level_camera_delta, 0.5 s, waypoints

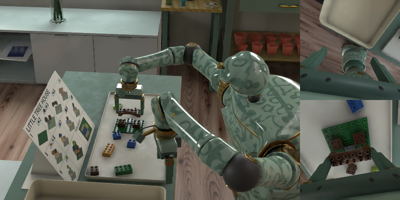R -80 1143 1794, 0 100 0, -99 0 12, 94. L 48 943 1171, 0 100 0, -18 0 98, 110. Base. Camera 2002, 0 52 86, 100 -1 0

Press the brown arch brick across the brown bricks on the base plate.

R498510472500498500490 L500500500 B500500500
